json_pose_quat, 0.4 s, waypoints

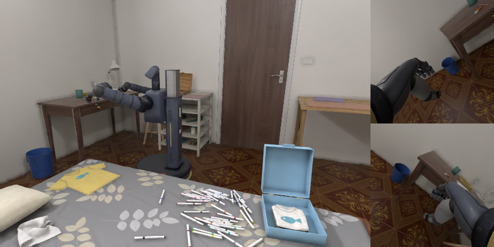R 600 -160 368, 25 -1 -97, 97 0 25, 51, tips 15 14 124, 21 80 125, 4 80 125, -12 81 122, -27 83 109. L 599 160 408, 31 1 -95, -95 0 -31, 52, tips 15 -13 124, 21 -80 126, 4 -80 125, -13 -81 122, -28 -83 110. Base. Camera -838 1797 791, 31 -91 -28, -95 -32 0
{"right": {"position": [0.600, -0.160, 0.368], "rotation": [0.090, 0.700, 0.703, 0.086], "gripper": 0.051, "thumb": [0.015, 0.014, 0.124], "index": [0.021, 0.080, 0.125], "middle": [0.004, 0.080, 0.125], "ring": [-0.012, 0.081, 0.122], "little": [-0.027, 0.083, 0.109]}, "left": {"position": [0.599, 0.160, 0.408], "rotation": [0.114, -0.698, 0.699, -0.109], "gripper": 0.052, "thumb": [0.015, -0.013, 0.124], "index": [0.021, -0.080, 0.126], "middle": [0.004, -0.080, 0.125], "ring": [-0.013, -0.081, 0.122], "little": [-0.028, -0.083, 0.110]}, "base": [0.000, 0.000, 0.000]}

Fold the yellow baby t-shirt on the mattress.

{"right": {"position": [0.600, -0.159, 0.368], "thumb": [0.015, 0.013, 0.124], "middle": [0.004, 0.079, 0.125]}, "left": {"position": [0.600, 0.161, 0.407], "rotation": [0.113, -0.698, 0.699, -0.109], "gripper": 0.051, "thumb": [0.015, -0.013, 0.125], "little": [-0.027, -0.083, 0.109]}, "base": [0.020, 0.002, 0.159]}
